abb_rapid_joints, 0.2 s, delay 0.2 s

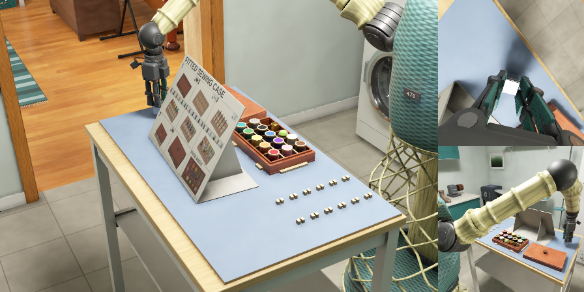R joints 146 49 -4 90 -47 -53 62, 690 -669 74, 0 -1 -100, -91 -41 1, 28. Torso joints 605. Base. Camera 1631 1027 1032, -49 -70 -51, -81 59 -3
MoveAbsJ [145.7,48.8,-3.7,89.5,-47.4,-53.4,62.4], vmax, fine, tool0;
g_MoveTo 28.3;
Set_torso [605.0];
Set_base [0.0,0.0,0.0];

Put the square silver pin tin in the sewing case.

MoveAbsJ [156.7,46.6,-11.9,100.7,-48.5,-51.2,71.4], vmax, fine, tool0;
g_MoveTo 23.6;
